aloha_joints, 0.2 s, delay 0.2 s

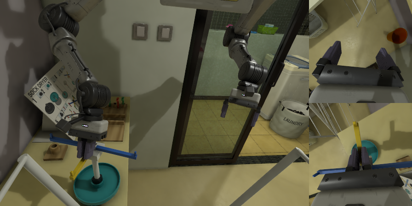R joints 26 48 -70 98 14 -51 -113, 452 -274 227, 50 0 -87, 2 -100 1, 10. L joints -46 -6 0 131 7 -56 146, 196 197 274, 48 -12 -87, -42 -90 -11, 94. Torso joints 758. Base. Camera 777 -31 645, -84 -13 -53, -20 98 8
[-0.810, -0.098, 0.005, 2.285, 0.117, -0.979, 2.550, 1.00, 0.453, 0.830, -1.224, 1.705, 0.238, -0.898, -1.975, 0.11, 0.758, 0.000, 0.000, 0.000]

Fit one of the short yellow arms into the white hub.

[-0.810, -0.098, 0.005, 2.287, 0.117, -0.981, 2.550, 1.00, 0.452, 0.830, -1.224, 1.707, 0.234, -0.900, -1.973, 0.25, 0.758, 0.000, 0.000, 0.000]
